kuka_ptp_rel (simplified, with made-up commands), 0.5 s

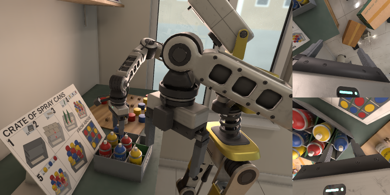R joints 103 10 -119 79 -70 67 40, 487 -32 109, 0 0 -100, 37 -93 0, 58. L joints 121 74 -97 100 -77 110 -118, 386 395 308, 0 0 -100, -57 82 0, 110. Torso joints 469. Base. Camera 496 709 566, -15 -91 -38, -99 14 6

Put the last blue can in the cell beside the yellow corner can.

R: PTP_REL {A1 6.85, A2 13.83, A3 -1.06, A4 8.07, A5 1.22, A6 3.34, A7 -6.87}
R: GRIP(62.7)
L: PTP_REL {A1 0.03, A2 -0.02, A3 0.02, A4 -0.13, A5 0.01, A6 0.06, A7 -0.09}
